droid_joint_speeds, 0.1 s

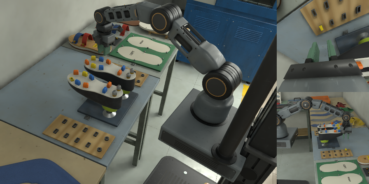R joints 5 57 57 0 67 -92, 659 -51 138, -1 1 -100, -100 6 1, 26. Torso joints 546. Base. Camera -41 811 830, 36 -67 -65, -83 -55 10

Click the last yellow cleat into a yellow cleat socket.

[0.05, 0.40, -0.15, 0.01, -0.22, -0.80, 0.72, 0.000, 0.000, 0.000, 0.00]
